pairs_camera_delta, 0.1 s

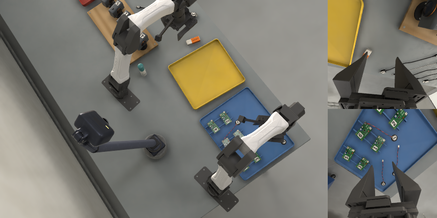R 363 87 1751, -10 22 97, 6 -97 23, 50. L 39 -331 1921, 11 26 96, -68 -68 26, 75. Camera 1834, -12 -29 -95

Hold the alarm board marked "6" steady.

R: position x=-26 y=+9 z=+9 rotation rx=+1.5 ry=+1.4 rz=+15.6
